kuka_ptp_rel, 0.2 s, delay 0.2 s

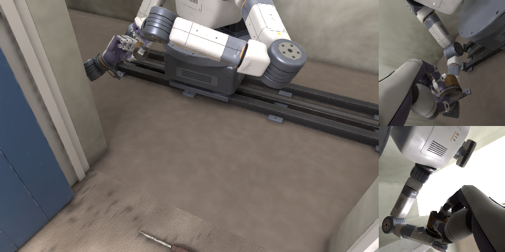R joints 32 0 -36 66 145 -102 -136, 403 98 330, -30 93 19, -64 -34 69, 0, tips 19 33 122, 18 49 121, 6 45 63, -10 43 56, -22 41 51. L joints 47 63 -43 119 127 -67 -92, 411 135 356, 27 -52 -81, 58 76 -30, 2, tips 15 -31 119, 21 -51 108, 6 -44 71, -10 -41 63, -22 -40 57. Torso joints 14. Base. Camera 744 891 746, -42 -61 -67, -82 57 1

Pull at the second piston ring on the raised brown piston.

L: PTP_REL {A1 0.10, A2 0.16, A3 0.17, A4 0.18, A5 0.18, A6 -0.06, A7 0.20}
L: GRIP(0.0)
L: SET_thumb({thumb_x 1.2, thumb_y -8.1, thumb_z -5.1})
L: SET_index({index_x 0.6, index_y 2.1, index_z -2.2})
L: SET_middle({middle_x 0.0, middle_y 0.0, middle_z -1.4})
L: SET_ring({ring_x 0.0, ring_y 0.1, ring_z -1.4})
L: SET_little({little_x -0.3, little_y -0.1, little_z -1.1})
